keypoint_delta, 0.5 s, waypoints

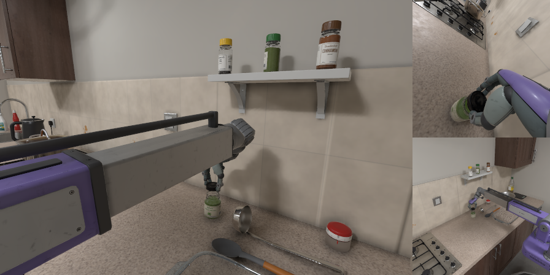R 25 315 665, 0 100 0, -57 0 82, 43, tips 15 16 122, 24 74 123, 7 74 123, -8 28 65, -16 31 56. Camera 436, 0 22 98, 100 -1 0

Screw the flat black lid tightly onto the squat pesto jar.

R500520500491500512508500488t502522495i498488498m500488497r500500499l501500501
